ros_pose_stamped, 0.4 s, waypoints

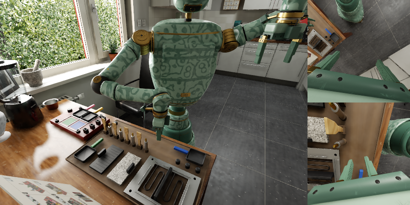R 357 -182 86, 0 0 -100, -95 31 0, 34. L 404 232 454, 0 0 -100, 0 100 0, 110. Base. Camera 925 -272 595, -87 9 -49, 11 99 0
right_pose: {position: {x: 0.3567, y: -0.1819, z: 0.0859}, orientation: {x: 0.589, y: -0.808, z: -0.001, w: 0.000}}
right_gripper: {position: 0.0343}
left_pose: {position: {x: 0.4044, y: 0.2323, z: 0.4538}, orientation: {x: 0.000, y: 1.000, z: -0.001, w: 0.002}}
left_gripper: {position: 0.1100}
base: {forward: 0.0000, left: 0.0000, turn_left: 0.000}

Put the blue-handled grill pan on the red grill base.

right_pose: {position: {x: 0.4157, y: -0.0693, z: 0.0577}, orientation: {x: 0.452, y: -0.892, z: 0.002, w: 0.001}}
left_pose: {position: {x: 0.4044, y: 0.2325, z: 0.4537}, orientation: {x: 0.000, y: 1.000, z: -0.002, w: 0.001}}
